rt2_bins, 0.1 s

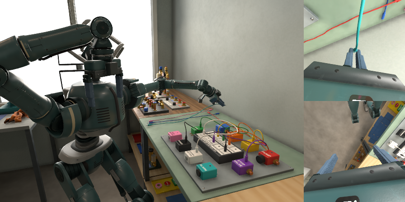R 299 -189 367, 0 0 -100, 0 100 0, 110. L 457 682 140, 48 58 -66, -38 82 44, 10. Base. Camera 750 -601 519, -54 80 -27, 83 55 -3

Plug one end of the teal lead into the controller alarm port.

0 128 128 128 128 128 128 0 136 107 136 140 148 110 255 128 128 128
